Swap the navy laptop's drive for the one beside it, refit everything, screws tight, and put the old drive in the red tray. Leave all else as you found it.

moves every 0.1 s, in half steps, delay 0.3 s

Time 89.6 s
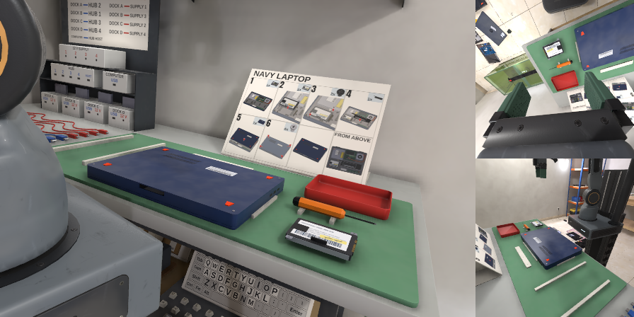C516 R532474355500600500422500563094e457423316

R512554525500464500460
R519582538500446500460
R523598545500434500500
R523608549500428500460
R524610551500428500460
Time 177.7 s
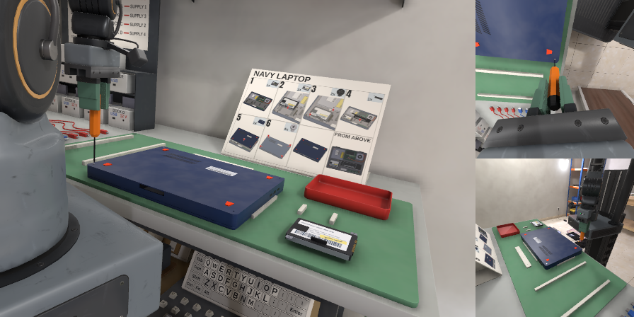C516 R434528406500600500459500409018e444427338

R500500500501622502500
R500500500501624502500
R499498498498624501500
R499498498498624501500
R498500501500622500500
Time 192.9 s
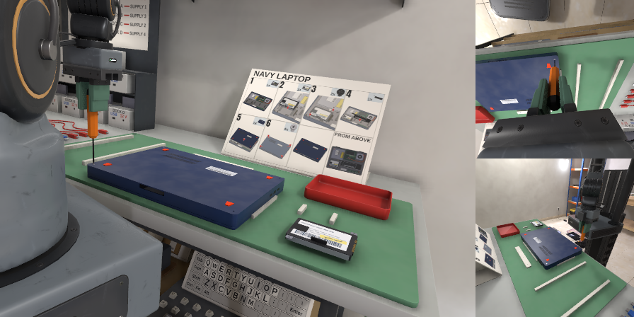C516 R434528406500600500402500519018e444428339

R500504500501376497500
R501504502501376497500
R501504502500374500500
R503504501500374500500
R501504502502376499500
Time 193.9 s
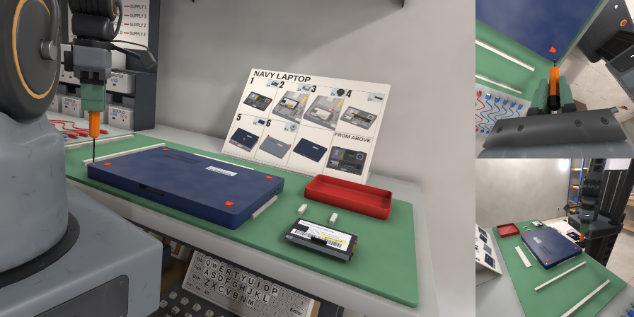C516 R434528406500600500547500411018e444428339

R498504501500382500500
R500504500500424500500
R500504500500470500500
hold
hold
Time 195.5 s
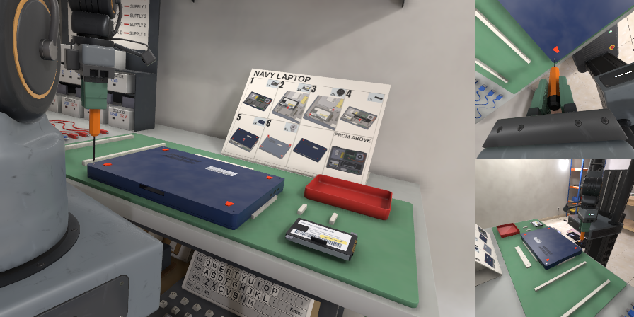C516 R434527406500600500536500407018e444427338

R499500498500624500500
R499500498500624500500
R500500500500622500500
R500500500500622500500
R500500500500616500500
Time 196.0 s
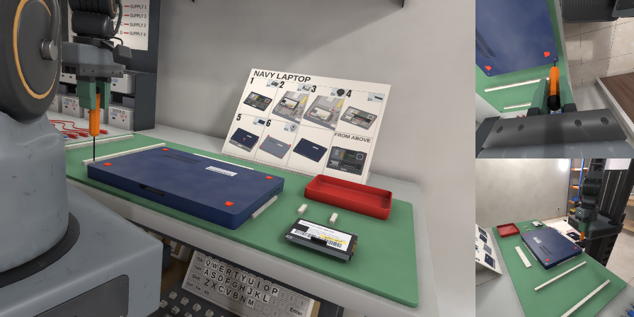C516 R434527406500600500431500427018e444427338

R499504498501574502500
R500508500501520502500
R500506500500456500500
R500504500500406500500
R502504499500382500500
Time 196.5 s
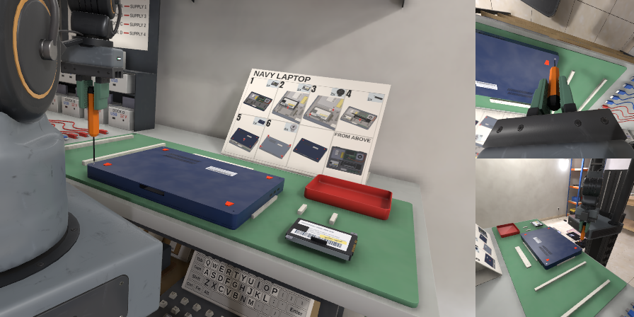C516 R434528406500600500400500506018e444428338

R503504501500376500500
R501504502502374499500
R501504502501374497500
R501504502502376499500
R501504502502376499500
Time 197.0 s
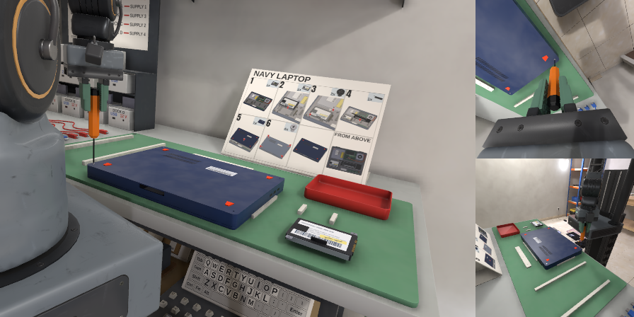C516 R434528406499600500432499427018e445428339

R501504502502376499500
R500504500502376499500
R500504500502376499500
R500504500502376499500
R498504501499376498500
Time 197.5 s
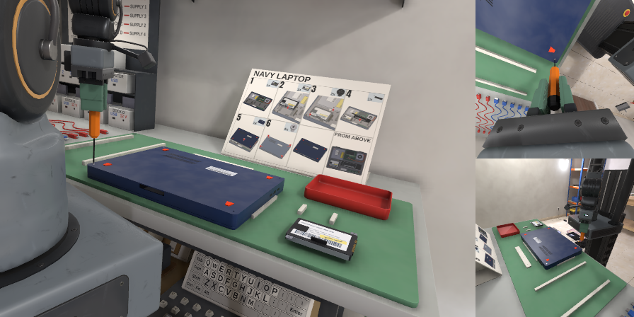C516 R434528406500600500536500407018e444428339

R498504501499384498500
R500502500500424500500
R502498499
R500496500500494500500
R500494500
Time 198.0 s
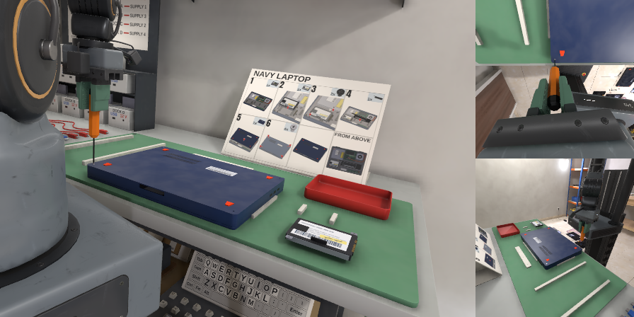C516 R434528406500600500598500479018e444428339

R500492500
R500492500
R500490500
R500488500
hold
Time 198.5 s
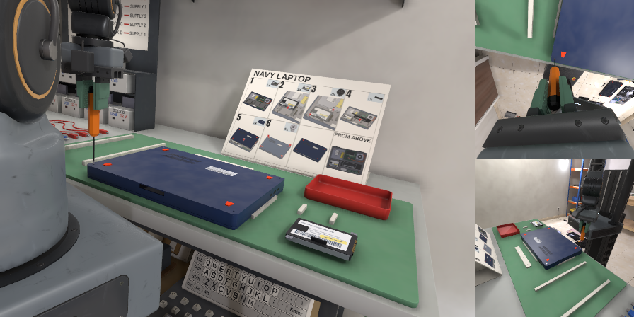C516 R434527406500600500600500492018e444427338

R500496500
hold
hold
R515500510500542500500
R530500520500584500500
R540500526500602500500
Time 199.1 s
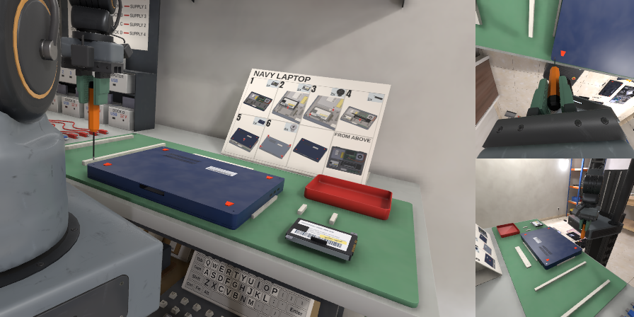C516 R434525406500600500600500492018e445427337

R540500526500602500500
R540498526500602500500
R540498526500602500500
R540500526500602500500
R540500526500602500500
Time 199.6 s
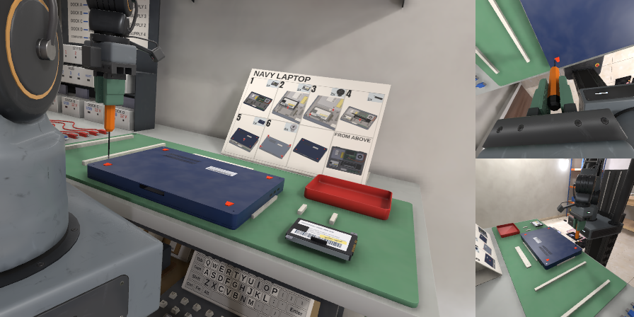C516 R442525412500600500567500426018e447429342

R540500526500602500500
R540498526500602500500
R540498526500602500500
R540500526500602500500
R539500524500602500500
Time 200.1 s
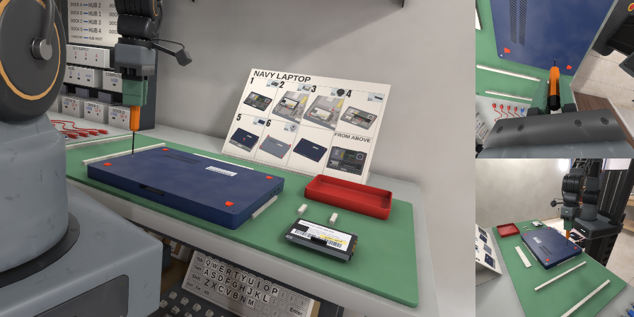C516 R452525419500600500480500402018e450431347

R537500525500602500500
R538498527500602500500
R538500527500602500500
R540500526500602500500
R540498526500602500500
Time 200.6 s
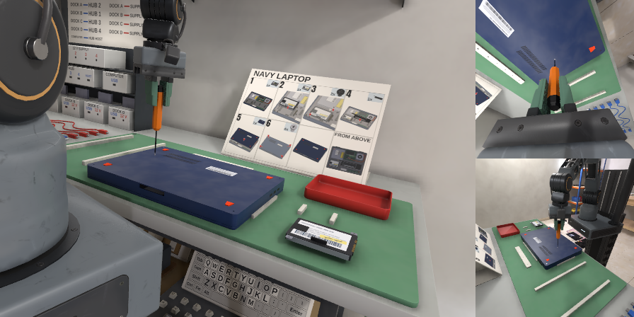C516 R462525425500600500409500458018e454434352

R538498527500602500500
R538500527500602500500
R538500527500602500500
R538500527500602500500
R538498527500602500500
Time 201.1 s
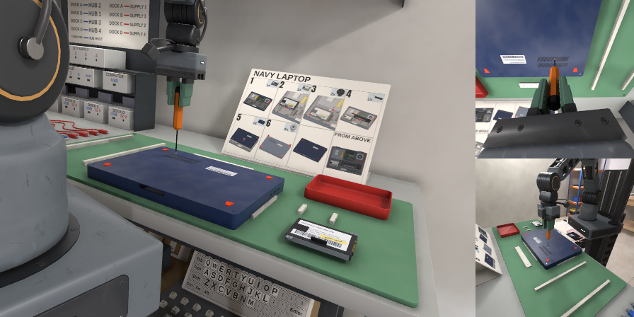C516 R473524432500600500412500548018e458438358

R538498527500602500500
R538500527500602500500
R540500526502602499500
R541500528502602499500
R539498529500602500500
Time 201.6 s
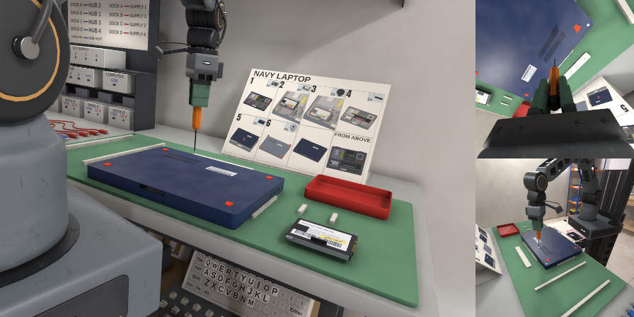C516 R483524439500600499486501599018e463444364

R539500529500602500500
R540500526500602500500
R540506526502602499500
R540516526502602499500
R530528520500602500500
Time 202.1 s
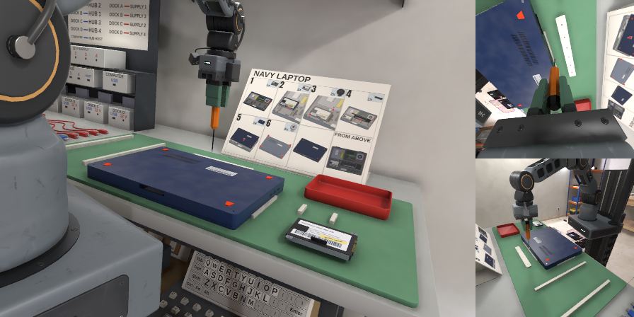C516 R493524447500600499571500570018e468452370

R517532511501596502500
R507522505500562500500
R501508502500524500500
hold
hold
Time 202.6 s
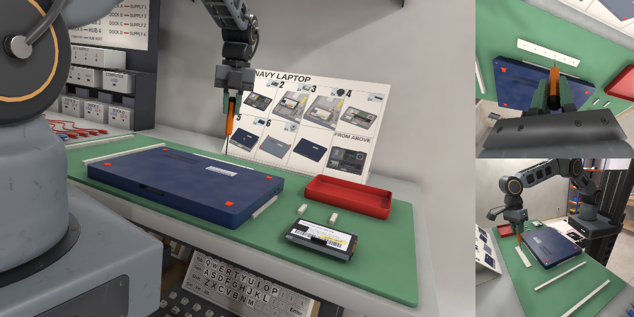C516 R501530451500600500599500489018e472460375

hold
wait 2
R502502499
R502506499
R500510500
R500510500
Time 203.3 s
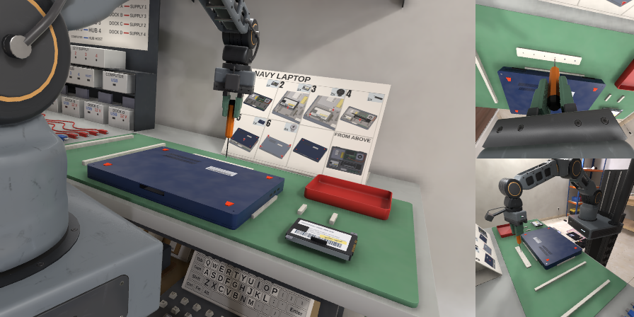C516 R501530452500600500599500485018e472460375

R500508500
hold
R500502500
hold
hold
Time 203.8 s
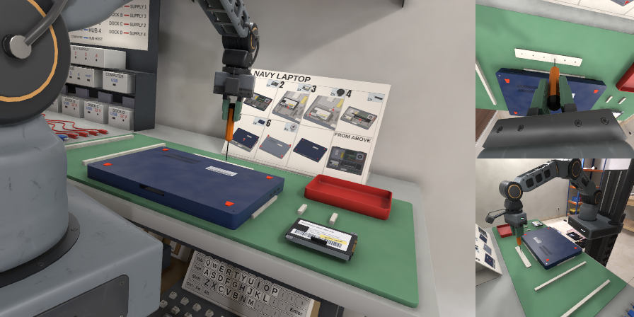C516 R501533452500600500599500485018e472461375

hold
R500500500
R500502500
R500504500
R500504500
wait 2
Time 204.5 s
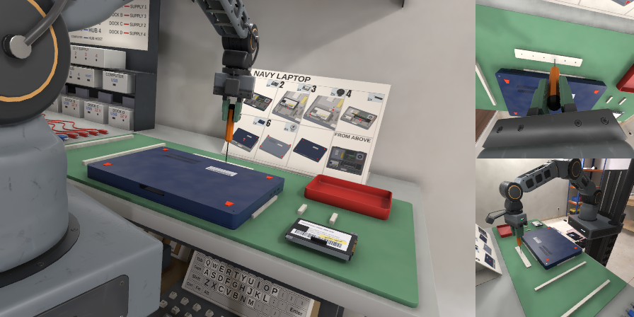C516 R501533452500600500599500485018e472461375

hold
R499498498
hold
R495498498
R492500498
R491500496
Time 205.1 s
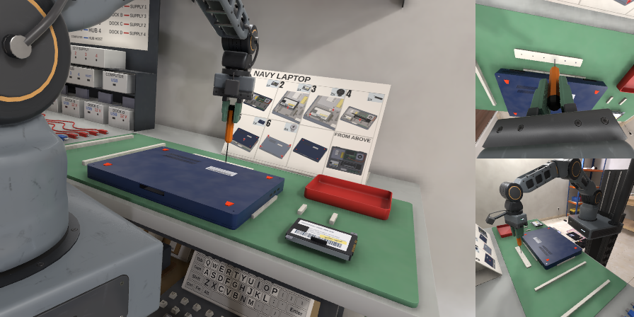C516 R501533451500600500599500485018e472461375

R491498496
R492492498
R492484498
R486466499500496500500
R478452501500494500500
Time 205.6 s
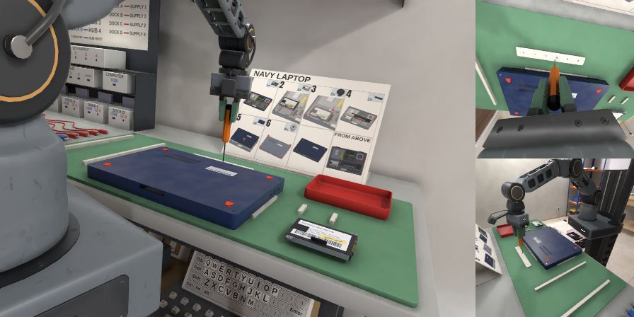C516 R499533451500600500599500485018e471459374

R474460503500494500500
R476478502500494500500
R478492501500494500500
R479496500500496500500
R480498502500496500500
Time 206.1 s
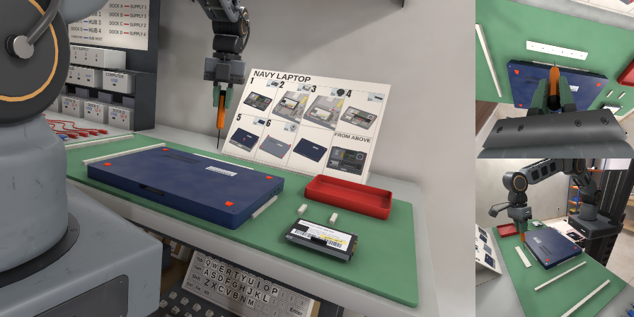C516 R494525451500600500599500489018e468456373

R481498504500496500500
R480500502500496500500
R480500502500496500500
R480500502500496500500
R480498502500496500500
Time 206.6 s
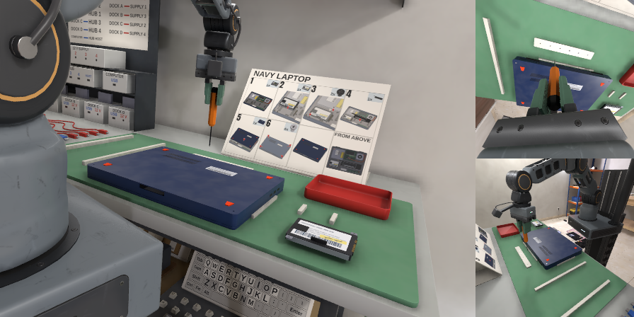C516 R488524452500600500600500493018e465454372

R479498500500496500500
R479498500
R480500502500496500500
R480500502500496500500
R480500502500496500500
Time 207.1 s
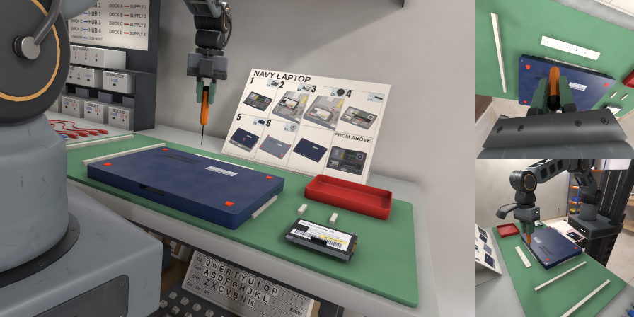C516 R483524452500600500600500497018e463453372

R480498502500496500500
R480498502500496500500
R480498502500496500500
R480498502501496502500
R480498502501496502500
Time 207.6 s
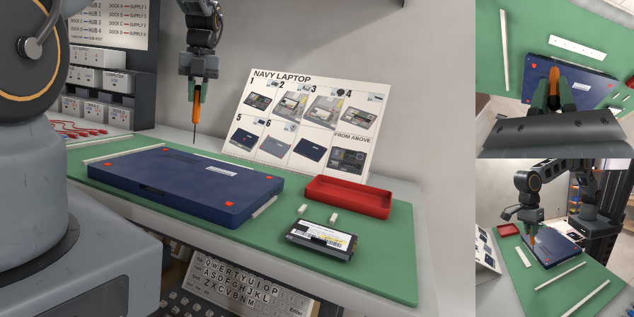C516 R478524453500600500600500501018e461452372

R480500502500496500500
R480500502500496500500
R480500502500496500500
R480498502500496500500
R480498502500496500500
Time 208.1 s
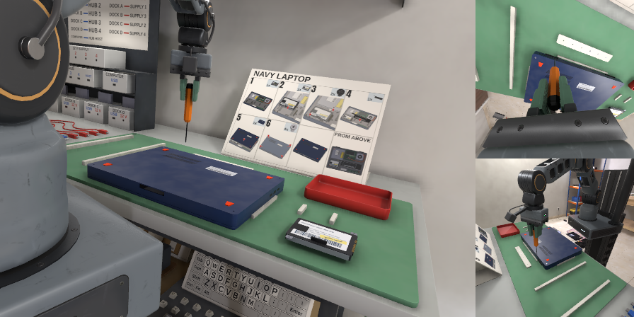C516 R472524453500600500600500504018e459452372

R480500502500496500500
R479500500500496500500
R479500500500496500500
R480498502500496500500
R480498502500496500500
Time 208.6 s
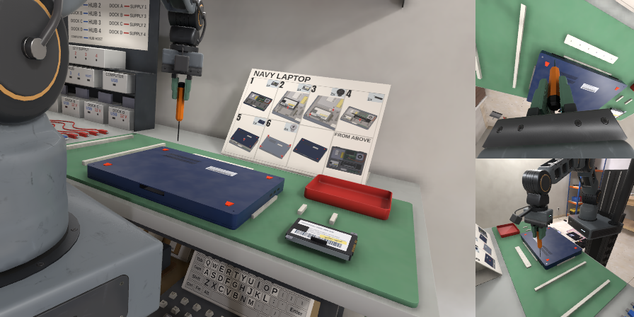C516 R467523454500600500600500508018e456452372

R480500502500496500500
R480502502500496500500
R479510503500496500500
R479516503500496500500
R487512501
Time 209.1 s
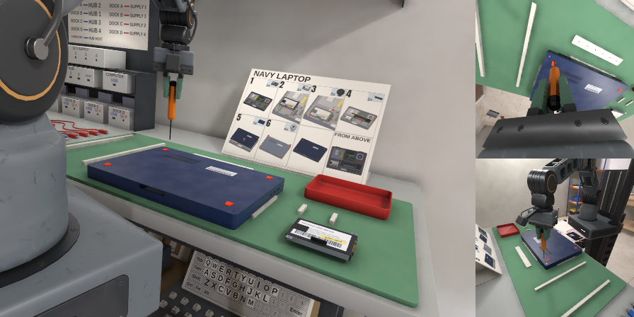C516 R462523454500600500599500512018e454451372

R495504498
hold
hold
hold
hold
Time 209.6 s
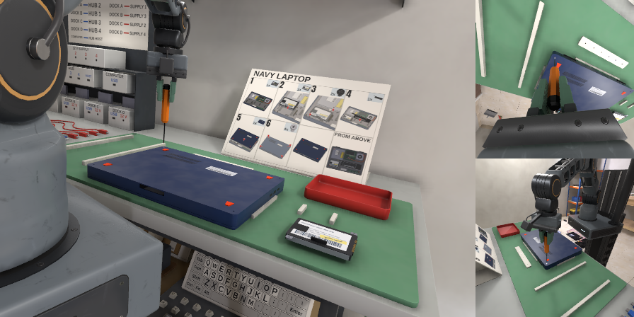C516 R459526454500600500599500513018e453452373

hold
R503506501
R504510503
R502512503
R501510502
R500508500
R499506498500492500500
R499504498500450500500
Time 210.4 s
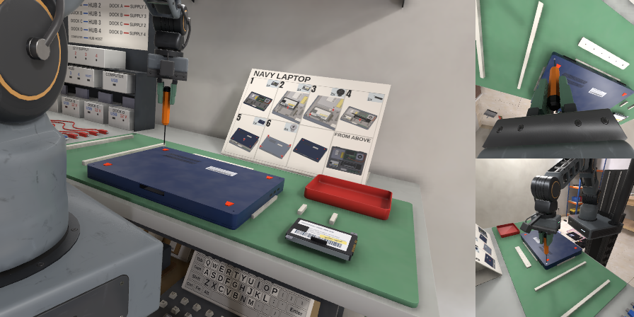C516 R459528455500600500599500513018e453453374

R499504498500404500500
R499504498500382500500
R499506498498376501500
R499506498497376499500
R499506498499376498500
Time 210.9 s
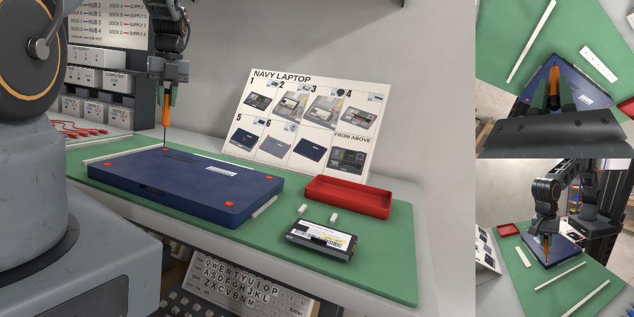C516 R459528455500600501583499556018e453453374

R501506497500376500500
R502506499500376500500
R502506499499376498500
R502506499499376498500
R502506499499376498500
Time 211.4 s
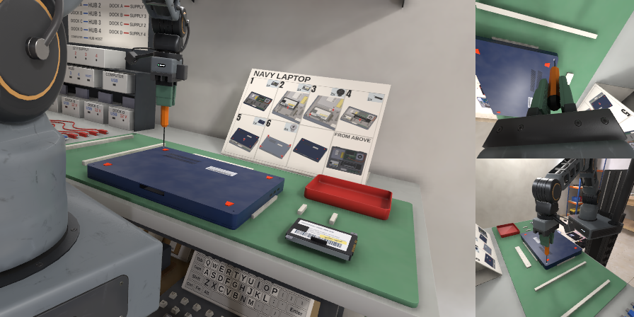C516 R459528454500600501486499599018e453453373

R502506499499376498500
R502506499501374497500
R503506501501376497500
R503506501501376497500
R504506503501376497500
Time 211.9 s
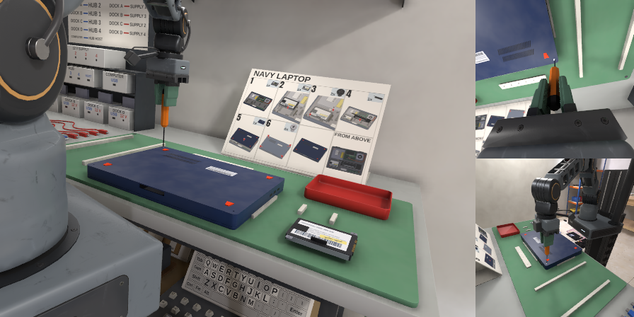C516 R459528454499600500405499531018e453453373

R504506503501376497500
R504506503502376499500
R503504501502376499500
R501504502502376499500
R501504502501376497500
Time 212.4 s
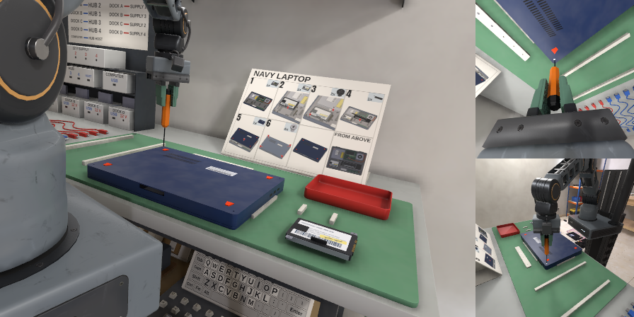C516 R459529454500600500431500428018e453453374

R501504502501376497500
R501504502501376497500
R501504502502374499500
R501504502502374499500
R501504502502384499500
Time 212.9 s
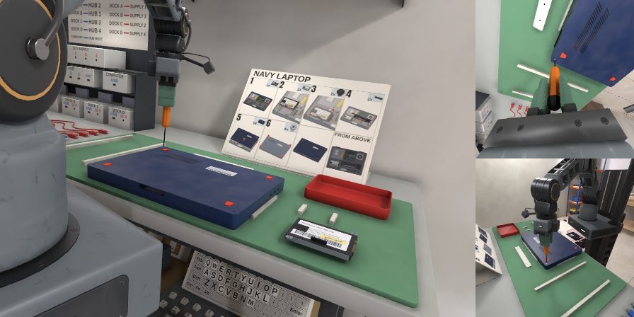C516 R459529454500600500535500406018e453453374

R499504503501426497500
hold
hold
R502504499500500500500
hold
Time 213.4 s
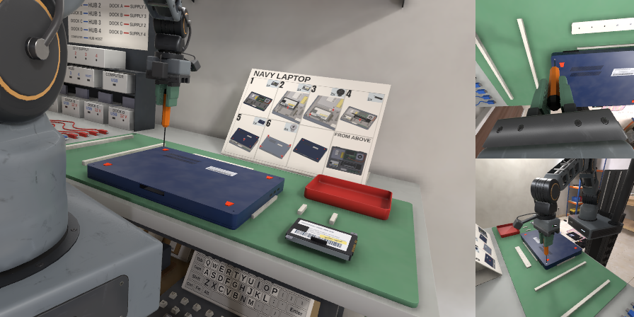C516 R459529455500600500595500468018e453453374

hold
R500498500500500500500
R501494502500508500500
R500492500500550500500
R502496499500596500500
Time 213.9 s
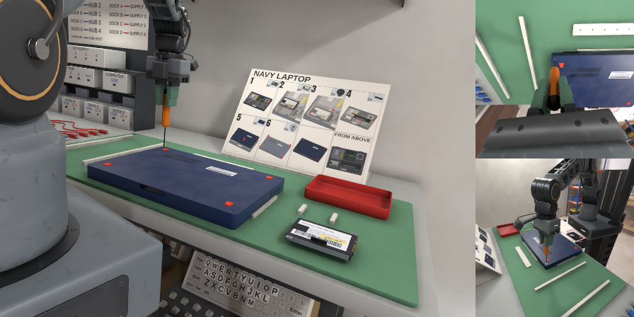C516 R459529455500600500595500469018e453453374

R502498499500618500500
R502500499500622500500
R500498500500622500500
R500500500501622502500
R499500498501622502500
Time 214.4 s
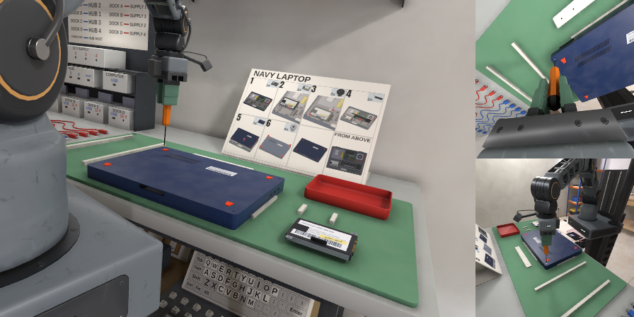C516 R459528455500600500544500410018e453453374

R501500497498624501500
R499498498498624501500
R500500500500624500500
R500500500500622500500
R499498498500622500500
